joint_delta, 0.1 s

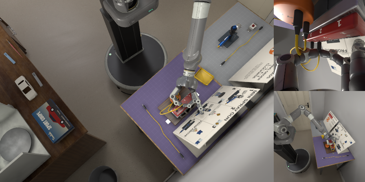R joints -58 75 -63 109 22 1 -29, 718 -91 122, 59 -63 -51, 73 68 0, 0, tips 0 -13 157, 30 104 173, 0 9 159, -30 104 172. Torso joints 842. Base. Camera 903 -377 1388, -30 10 -95, 56 82 -9

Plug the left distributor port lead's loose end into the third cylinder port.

R502511505493504500505501t500514492i500504497m500477485r500497501
